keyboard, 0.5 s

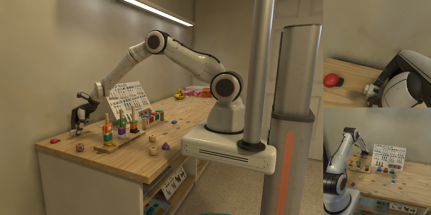R -489 385 1135, -20 95 -23, -76 0 65, 10, tips 22 43 177, 22 87 178, 9 62 104, -14 57 93, -30 56 84. Base. Camera 415, 0 21 98, 100 0 0

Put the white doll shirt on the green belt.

> d7 r32 k2 e3 l1 x10 thumb 0 4 -1 index 1 -5 -1 middle 0 0 -7 ring 0 0 -6 little 1 1 -5
